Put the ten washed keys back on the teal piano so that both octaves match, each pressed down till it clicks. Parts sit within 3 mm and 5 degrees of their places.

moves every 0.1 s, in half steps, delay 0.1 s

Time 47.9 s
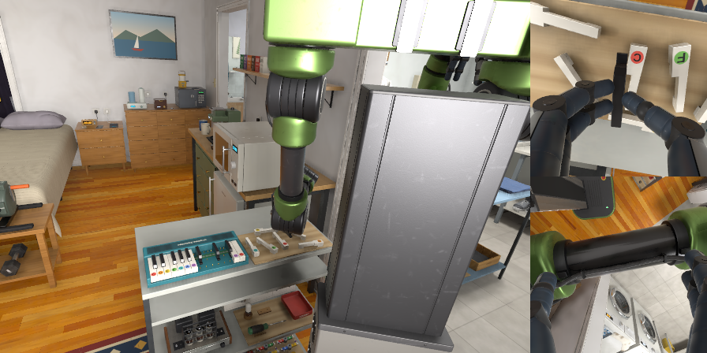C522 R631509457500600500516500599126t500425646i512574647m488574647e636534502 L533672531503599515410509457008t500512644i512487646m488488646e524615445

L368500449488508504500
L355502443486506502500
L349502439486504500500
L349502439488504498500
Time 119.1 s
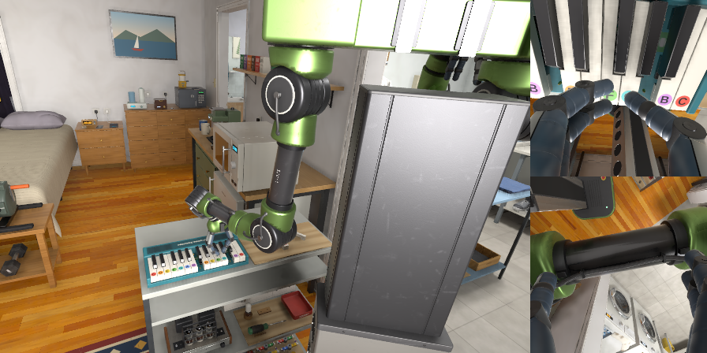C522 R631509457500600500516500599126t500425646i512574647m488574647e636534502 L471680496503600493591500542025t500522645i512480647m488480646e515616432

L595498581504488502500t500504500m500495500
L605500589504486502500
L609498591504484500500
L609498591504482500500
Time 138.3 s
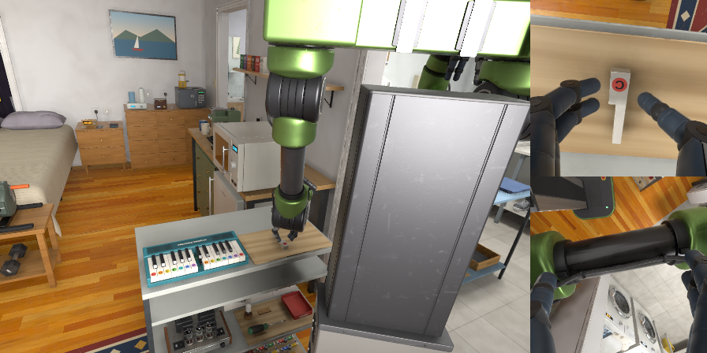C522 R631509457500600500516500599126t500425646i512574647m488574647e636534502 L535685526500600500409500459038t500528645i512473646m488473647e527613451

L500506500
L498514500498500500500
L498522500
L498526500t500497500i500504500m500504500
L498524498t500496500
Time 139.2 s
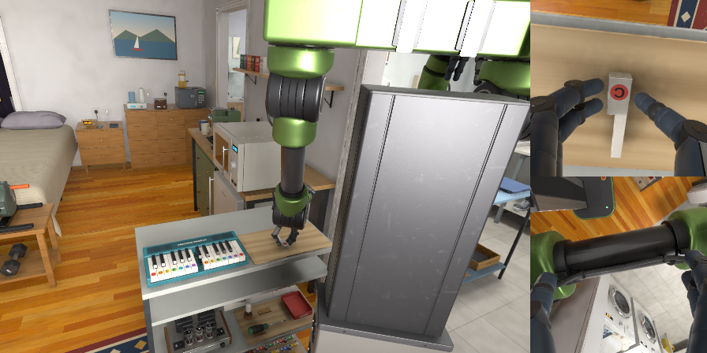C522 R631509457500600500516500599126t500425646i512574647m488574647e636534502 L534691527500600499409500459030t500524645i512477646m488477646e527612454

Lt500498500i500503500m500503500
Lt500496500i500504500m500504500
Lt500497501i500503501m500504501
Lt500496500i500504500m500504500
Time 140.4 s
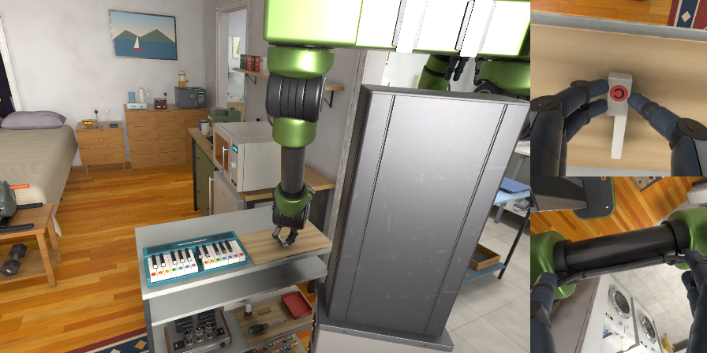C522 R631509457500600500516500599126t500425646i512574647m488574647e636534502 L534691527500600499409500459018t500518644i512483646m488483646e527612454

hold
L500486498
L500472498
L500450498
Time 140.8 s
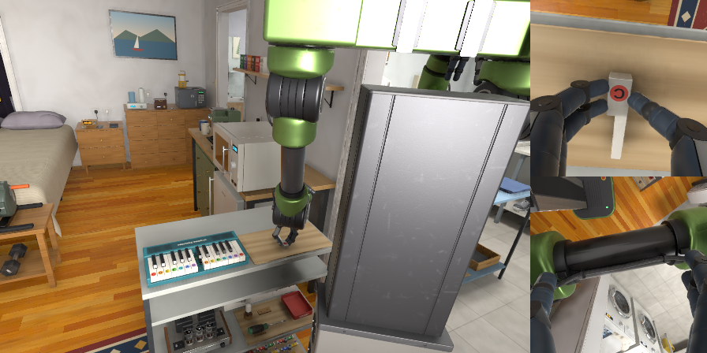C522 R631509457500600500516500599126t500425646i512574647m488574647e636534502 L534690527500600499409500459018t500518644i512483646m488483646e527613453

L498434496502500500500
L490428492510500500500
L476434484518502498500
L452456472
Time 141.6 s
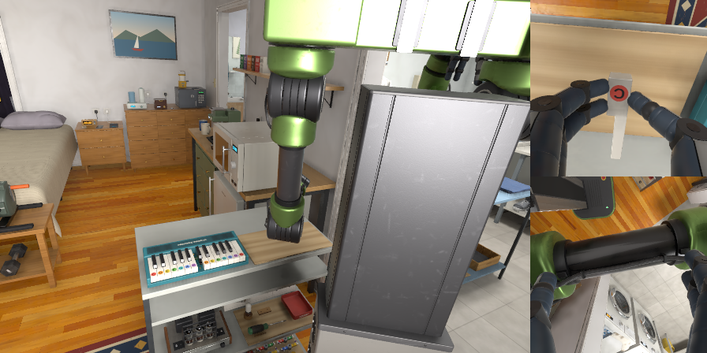C522 R631509457500600500516500599126t500425646i512574647m488574647e636534502 L518675518501600505407503462018t500518644i512483646m488483646e521616436

L371500431492502500500
L369500429494500500500
L369500429494498500500
L369500427498496500500
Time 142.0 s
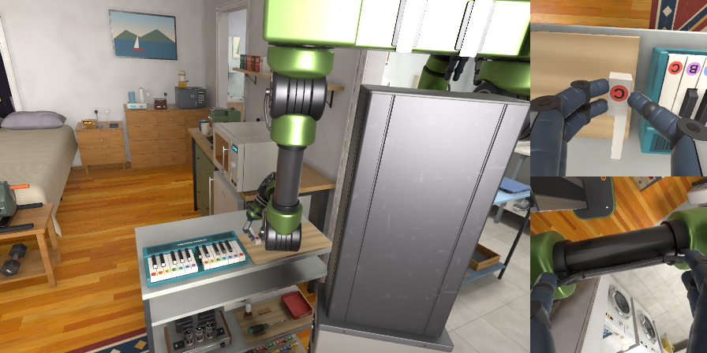C522 R631509457500600500516500599126t500425646i512574647m488574647e636534502 L495675507502600501407503463018t500518644i512483646m488483646e520617427

L369500427
L369500429500494500500
L371500429
L375498433500496502500
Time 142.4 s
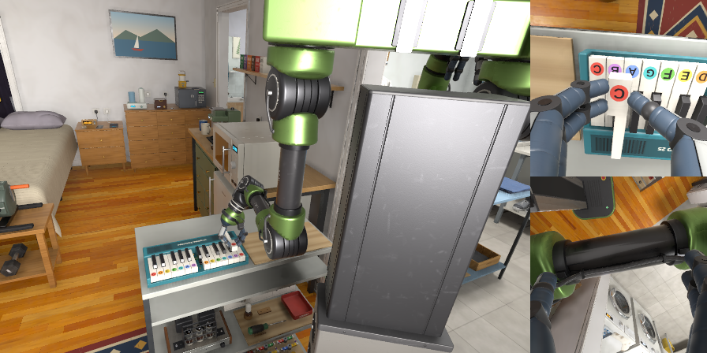C522 R631509457500600500516500599126t500425646i512574647m488574647e636534502 L475675496504600501408504461018t500518644i512483646m488483646e521617422

L383500435
L400502447
L424506457
L452510474500500502500
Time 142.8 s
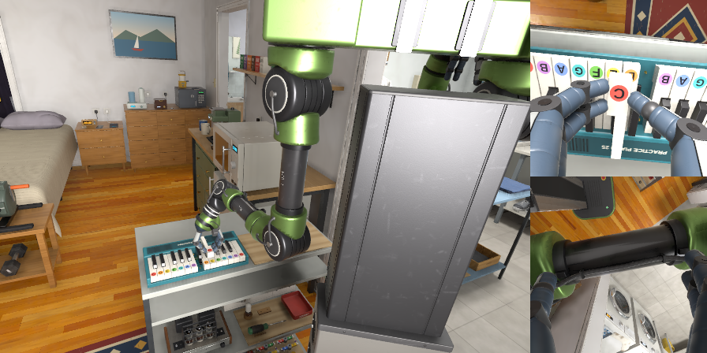C522 R631509457500600500516500599126t500425646i512574647m488574647e636534502 L456676486504600501409504460018t500518644i512483646m488483646e522617424

L474514486
L490514494
L498510498
L500506498
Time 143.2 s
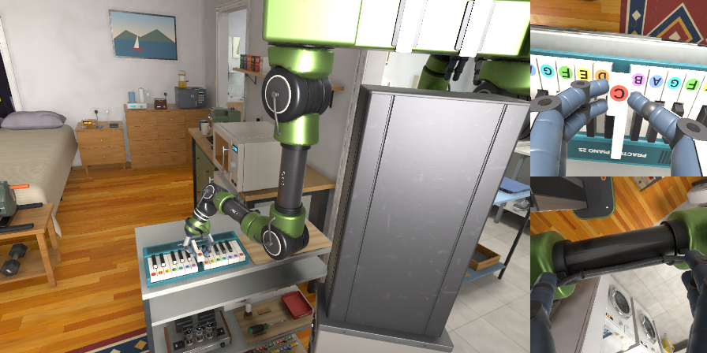C522 R631509458500600500516500599126t500425646i512574647m488574647e636534502 L451678484503600501409503460018t500518644i512483646m488483646e521617425

hold
hold
hold
L502500498502500500500
L502502496
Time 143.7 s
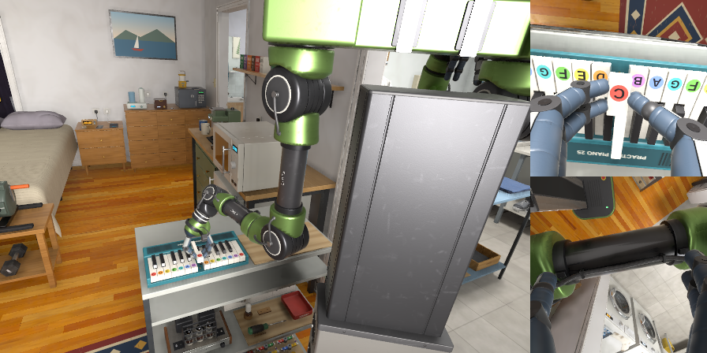C522 R631509457500600500516500599126t500425646i512574647m488574647e636534502 L451679484503600501409503460018t500518644i512483646m488483646e521617425

L502506496
L502512496
L502516498
L500516498
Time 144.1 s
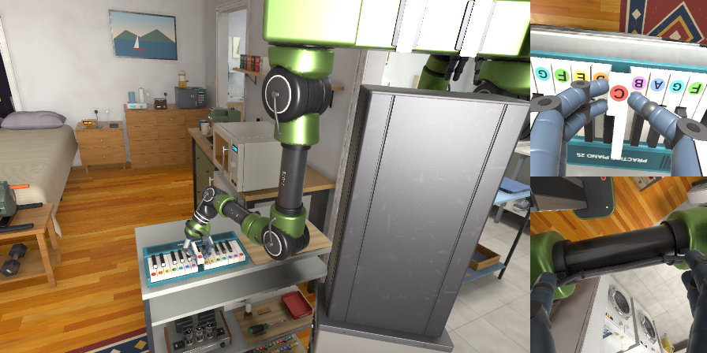C522 R631509457500600500516500599126t500425646i512574647m488574647e636534502 L451681484503600501409503460018t500518644i512483646m488483646e522617424

L500514500
L500512498
hold
hold
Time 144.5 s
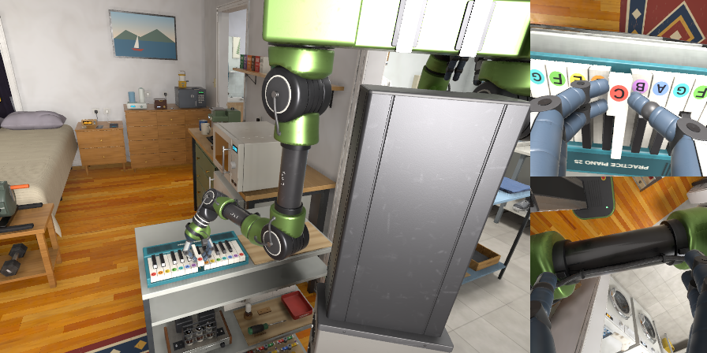C522 R631509458500600500516500599126t500425646i512574647m488574647e636534502 L451683484503600501409503460018t500518644i512483646m488483646e521617425

hold
L502504498
L502508498
L502508498
L500506498t500493498i500507498m500507498
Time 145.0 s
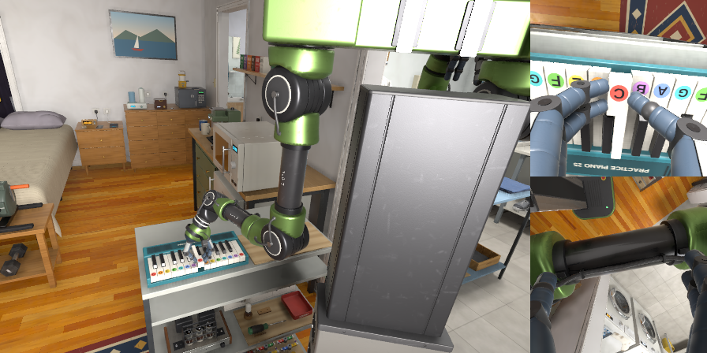C522 R631509457500600500516500599126t500425646i512574647m488574647e636534502 L451684484503600501409503460018t500518644i512483646m488483646e521617425

Lt500497499i500502499m500502499
Lt500501500i500499500m500499500
Lt500502500i500498500m500498500
Lt500503500i500497500m500497500
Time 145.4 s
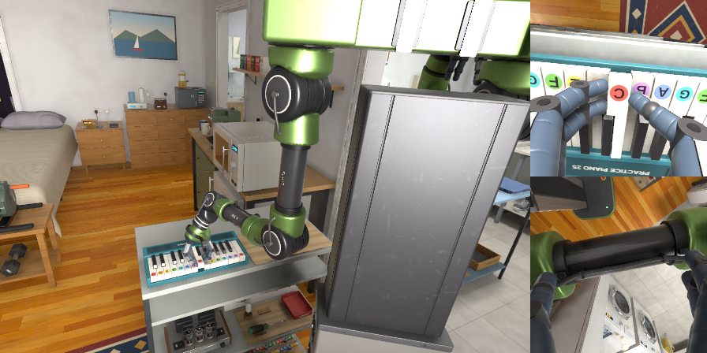C522 R631509457500600500516500599126t500425646i512574647m488574647e636534502 L451685484503600501409503460021t500519645i512481646m488481646e521617425

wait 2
Lt500501500m500498500
Lt500502500i500499500
L500496500494498498500
L500492502490498498500t500497501i500503501m500504501
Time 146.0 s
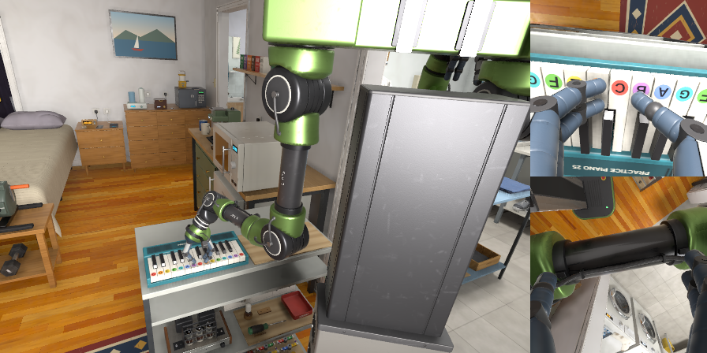C522 R631509457500600500516500599126t500425646i512574647m488574647e636534502 L451685484503600501409503460027t500522645i512479646m488478646e521617425

L500490506486500498500t500497501i500504501
L500490504486500498500t500496500i500504500m500505500
L500494502488500500500t500495500i500506500m500506500
L500500500494500500500t500495500i500506500m500506500
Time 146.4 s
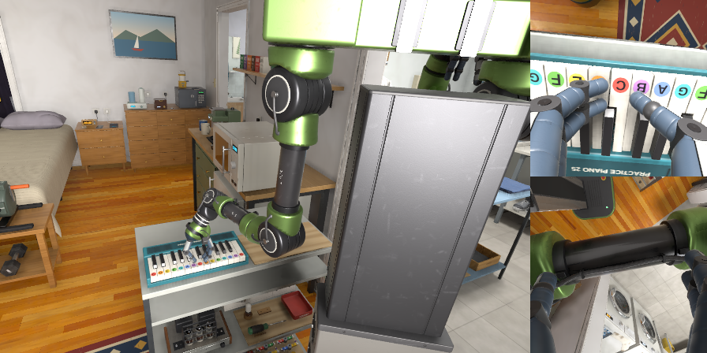C522 R631509458500600500516500599126t500425646i512574647m488574647e636534502 L451683485504600493409501459020t500519645i512482647m488482647e518617428

Lt500496500m500506500
L500502498t500495500i500505499m500505499
Lt500498499i500502499m500502499
Lt500495498i500505498m500505498
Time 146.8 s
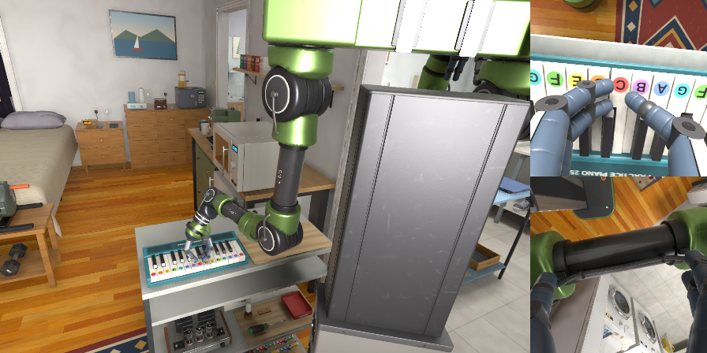C522 R631509457500600500516500599126t500425646i512574647m488574647e636534502 L451684485504600492409500459008t500514645i512488647m488489647e518617429

Lt500499500i500501500m500501500
Lt500495499i500504499m500504499
L500500498t500491497i500506498m500507498
L500502498t500500501i500500501m500499501
L500508498
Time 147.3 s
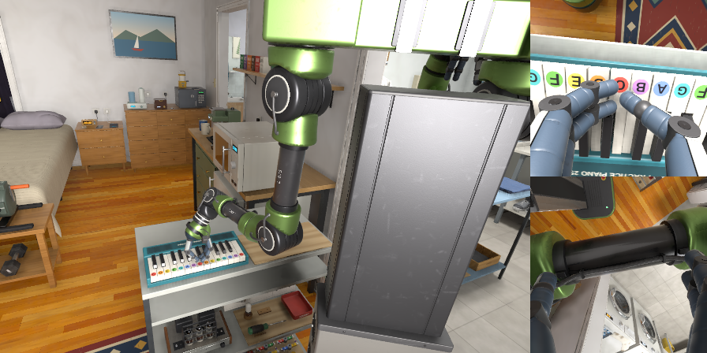C522 R631509458500600500516500599126t500425646i512574647m488574647e636534502 L451684485504600492409500459000t500506643i512494645m488494645e518617429

L502514498
L502520498
L502524496i500499500m500497501
L502528496m500496502
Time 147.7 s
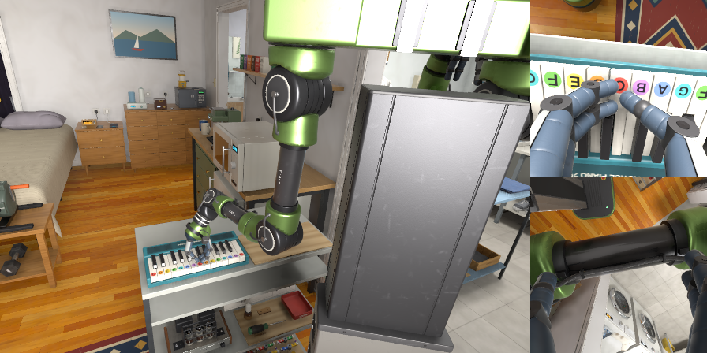C522 R632509457500600500516500599126t500425646i512574647m488574647e636534502 L451685485503600492409500459002t500510645i512491647m488492645e517616429

Lt500502501
Lm500496503
Lt500503502
Lt500501501i500501500m500497502
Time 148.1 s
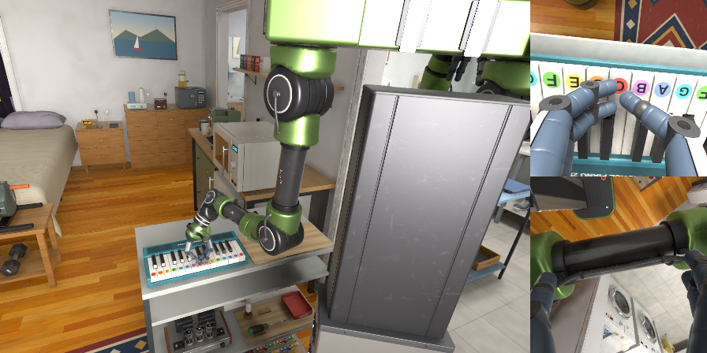C522 R632509457500600500516500599126t500425646i512574647m488574647e636535502 L451685485503600493409499459002t500510644i512491646m488492645e517617429

Lt500497499i500504498m500500501
L502522496t500495498i500505498m500502500
L502510498i500505498
L502494498t500494498i500504499m500504500
L498484496t500495498i500503499m500503500
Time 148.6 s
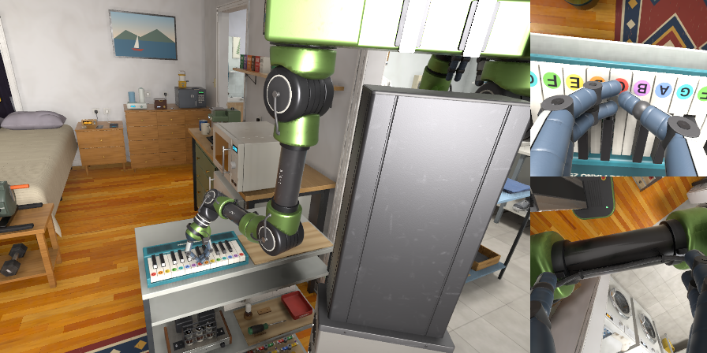C522 R632509457500600500516500599126t500425646i512574647m488574647e637535502 L451685485503600493409500459000t500506643i512495645m488494644e518617429

L498476496t500498499i500502499m500501500
L504460492t500508502i500492502m500492502
L510446490t500525504i500480503m500475503
L518430484t500534503i500465502m500468502
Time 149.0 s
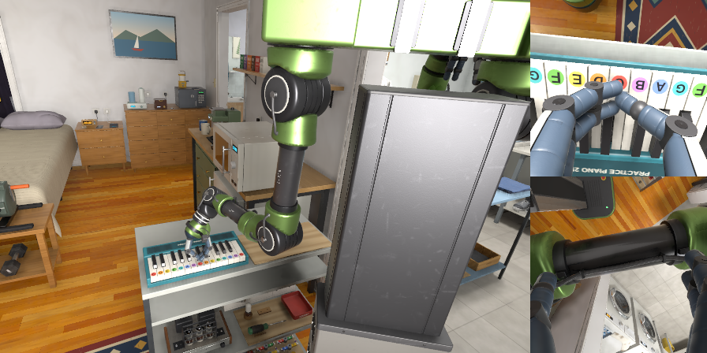C522 R631509458500600500516500599126t500425646i512574647m488574647e636534502 L451679484504600492409500459008t500513644i512489646m488487646e519617428

L524420480t500531501i500472501m500472501
L532416474i500478499m500481499
L536414470
L538420466
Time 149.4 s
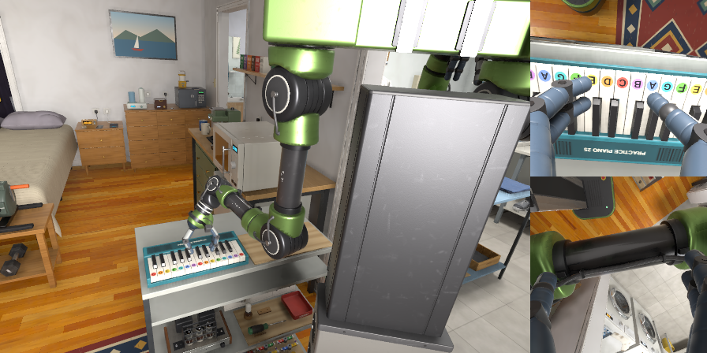C522 R631509457500600500516500599126t500425646i512574647m488574647e636534502 L455667481504600492409500459065t500542645i512461647m488460647e522617423

L538430466i500498500
L536448466t500501500
L532464472
L524480478
